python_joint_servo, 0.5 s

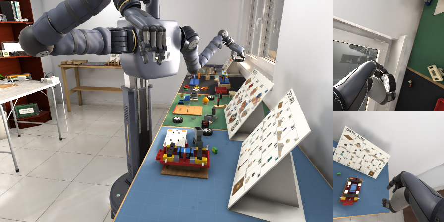R joints 88 77 -57 116 88 -84 25, 470 -330 1143, 0 0 -100, 97 26 0, 16, tips 15 25 124, 15 69 126, 6 44 74, -10 40 66, -22 39 59. L joints 145 141 -76 98 57 -93 -61, 63 771 1017, -12 48 -87, -97 -23 1, 32, tips 13 -15 124, 13 -78 125, 6 -45 62, -10 -43 55, -22 -42 51. Torso joints 680. Base. Camera 980 -721 1216, -71 62 -33, 66 75 0
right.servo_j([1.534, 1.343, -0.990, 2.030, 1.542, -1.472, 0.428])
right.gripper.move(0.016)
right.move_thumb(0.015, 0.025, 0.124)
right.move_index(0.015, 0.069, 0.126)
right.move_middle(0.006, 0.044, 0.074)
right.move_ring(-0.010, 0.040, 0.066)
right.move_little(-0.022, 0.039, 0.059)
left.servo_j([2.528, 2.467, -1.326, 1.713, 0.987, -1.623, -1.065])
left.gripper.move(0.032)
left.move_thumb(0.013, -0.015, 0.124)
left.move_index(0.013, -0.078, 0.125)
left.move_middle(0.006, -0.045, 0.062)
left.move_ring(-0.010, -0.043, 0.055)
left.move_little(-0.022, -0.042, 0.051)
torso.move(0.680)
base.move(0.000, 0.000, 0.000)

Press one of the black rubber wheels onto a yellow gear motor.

right.servo_j([1.535, 1.344, -0.989, 2.030, 1.544, -1.473, 0.427])
right.move_index(0.015, 0.068, 0.126)
right.move_little(-0.021, 0.040, 0.059)
left.servo_j([2.467, 2.493, -1.409, 1.994, 1.217, -1.769, -0.772])
left.gripper.move(0.017)
left.move_thumb(0.016, -0.050, 0.114)
left.move_index(0.019, -0.044, 0.115)
left.move_middle(0.006, -0.045, 0.063)
left.move_ring(-0.010, -0.043, 0.056)
left.move_little(-0.021, -0.041, 0.051)
